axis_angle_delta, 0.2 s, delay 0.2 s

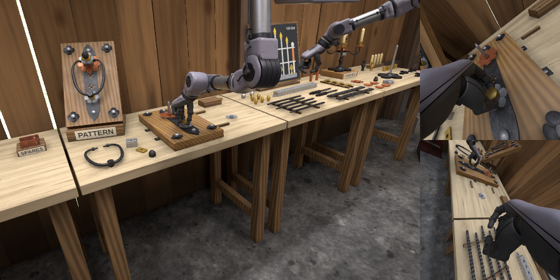R 230 -299 1032, 0 0 -100, 62 78 0, 7, tips 15 31 109, 22 61 110, 5 44 74, -11 40 66, -27 37 60. L 352 329 886, 2 1 -100, -98 -17 -2, 22, tips 15 -28 124, 22 -66 125, 5 -65 125, -11 -40 63, -27 -38 57. Base. Camera -668 814 1323, 78 -46 -43, -52 -85 -3

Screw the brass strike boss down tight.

right position: 0.0 0.0 0.0; rotation: -0.82 -0.56 -0.14 0.1; gripper: 0.6; thumb: 0.0 0.1 0.0; index: 0.0 0.0 0.0; middle: 0.0 0.0 -0.1; ring: 0.0 0.0 -0.1; little: 0.0 0.1 -0.1
left position: -0.1 0.0 0.1; rotation: -0.02 0.00 -1.00 50.8; gripper: 0.8; thumb: 0.2 -2.0 -0.6; index: -0.1 1.3 -0.4; middle: 0.0 0.9 -0.4; ring: 0.0 -0.1 -0.5; little: 0.0 0.0 -0.3
